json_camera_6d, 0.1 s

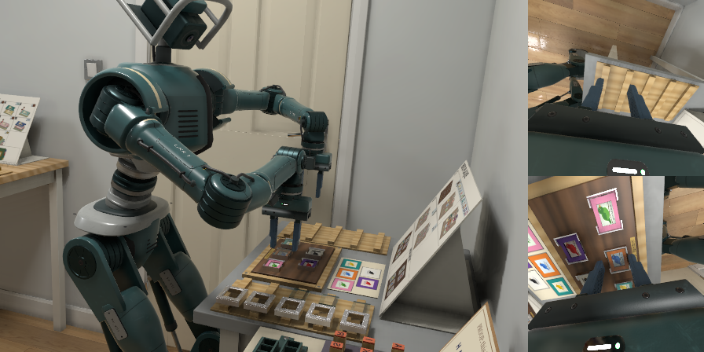R 49 165 1252, -6 97 22, -95 -13 27, 43. L 133 48 1524, -6 97 23, 95 12 -27, 43. Base. Camera 1282, 6 -97 -22
{"right": {"position": [0.049, 0.165, 1.252], "rotation": [-0.294, 0.194, -0.936, -0.954, -0.125, 0.274], "gripper": 0.043}, "left": {"position": [0.133, 0.048, 1.524], "rotation": [0.292, -0.202, 0.935, 0.955, 0.121, -0.272], "gripper": 0.043}, "base": [0.000, 0.000, 0.000]}

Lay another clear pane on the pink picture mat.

{"right": {"position": [0.054, 0.167, 1.217], "rotation": [-0.295, 0.195, -0.935, -0.953, -0.126, 0.275], "gripper": 0.043}, "left": {"position": [0.133, 0.048, 1.523], "rotation": [0.292, -0.200, 0.935, 0.955, 0.121, -0.272], "gripper": 0.043}, "base": [0.000, 0.000, 0.000]}
